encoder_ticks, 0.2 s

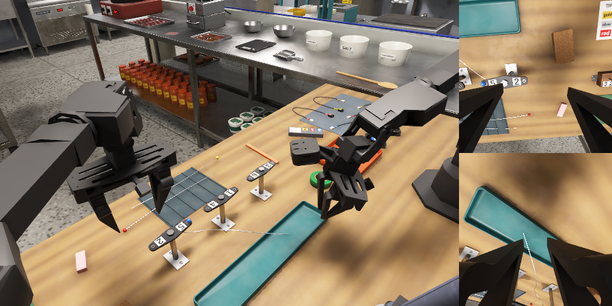R joints 73 5 109 -9 51 29, 207 -81 107, 20 22 -95, -74 67 0, 24. L joints 40 3 91 -2 86 38, 349 232 201, 2 2 -100, 5 100 2, 66. Camera -33 340 559, 65 -52 -56, -64 -76 -4
2875,2103,3286,1943,2625,2383,24,2508,2082,3081,2027,3029,2477,66

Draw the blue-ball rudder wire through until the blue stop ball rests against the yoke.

2851,2037,3278,1962,2694,2339,24,2508,2082,3081,2027,3029,2477,66
